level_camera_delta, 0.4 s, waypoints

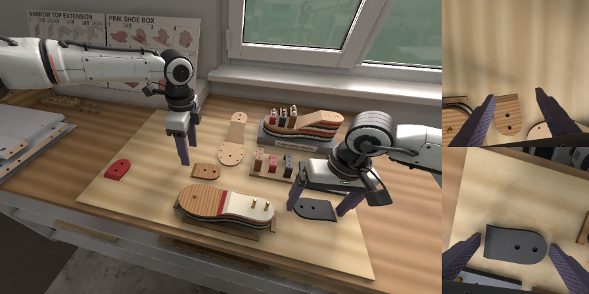R 250 460 238, 0 100 0, -99 0 12, 119. L -98 413 399, 0 100 0, 16 0 99, 70. Base. Camera 481, 0 70 71, 100 0 0

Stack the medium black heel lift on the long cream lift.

R500500500500500500460 L500501500
